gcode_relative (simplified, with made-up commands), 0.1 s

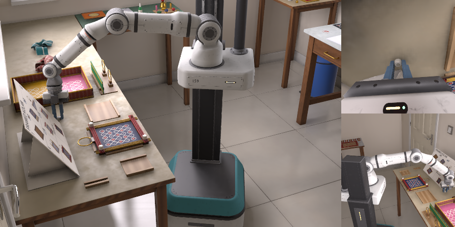R 280 -672 18, 23 6 -97, -24 97 1, 19. Base. Camera 1871 86 1037, -85 -12 -52, -13 99 -2

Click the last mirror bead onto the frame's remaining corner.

G91 G1 X-2.8 Y5.2 Z11.1 A0.0 B0.0 C0.0 S0.0
